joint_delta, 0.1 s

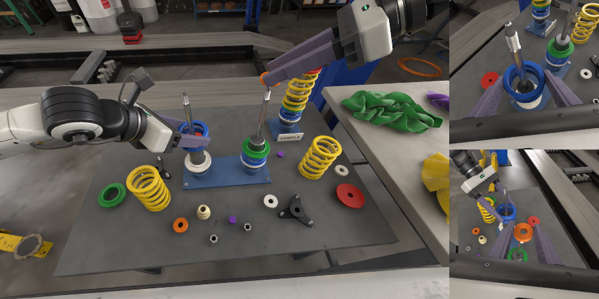R joints 57 43 -21 112 -87 88 -13, 480 -121 1093, 30 73 -62, 93 -38 0, 41. L joints 71 51 -75 128 -123 59 35, 476 60 932, 50 -50 -71, -71 -71 0, 82. Torso joints 319. Base. Head -3 52. Camera 145 -5 1281, 61 -4 -79, -6 -100 0

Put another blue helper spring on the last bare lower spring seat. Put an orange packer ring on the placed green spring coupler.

R474506501509493486489491 L468502489495463478500491 B500500500
